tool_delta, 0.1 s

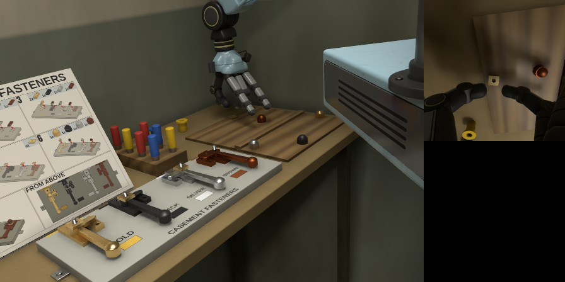R 23 357 1218, 2 100 -3, 62 -4 -78, 25, tips 0 -26 158, 30 124 157, 0 23 160, -30 123 159. Base. Camera 401, -4 35 93, 99 11 0

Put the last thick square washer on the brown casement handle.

R500500504500500501501t500500500i500500500m500499500r500503498 B500500500
